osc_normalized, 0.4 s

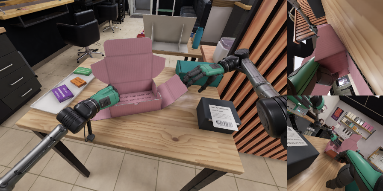R 578 -296 61, -4 46 -89, -7 88 46, 76, tips 15 4 126, 21 94 126, 4 96 125, -12 96 122, -27 94 107. L 591 87 51, 94 11 -33, -14 99 -8, 0, tips 14 -42 123, 16 -53 125, 6 -45 63, -10 -43 56, -22 -42 51. Base. Head -6 34. Camera 161 -10 434, 72 -9 -69, -10 -99 2

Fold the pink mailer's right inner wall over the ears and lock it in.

[-0.010, 0.118, 0.058, 0.037, 0.006, 0.000, -0.57, 0.000, 0.004, -0.004, 0.000, -0.017, -0.004, 0.000, -0.021, 0.000, 0.000, -0.032, 0.000, -0.001, -0.020, 0.012, -0.004, -0.001, 0.002, 0.000, 0.000, 0.000, 1.00, 0.000, 0.000, 0.000, 0.000, 0.000, 0.000, 0.000, 0.000, 0.000, 0.000, 0.000, 0.000, 0.000, 0.000, 0.000, 0.000, 0.000, 0.000, 0.000, 0.000]
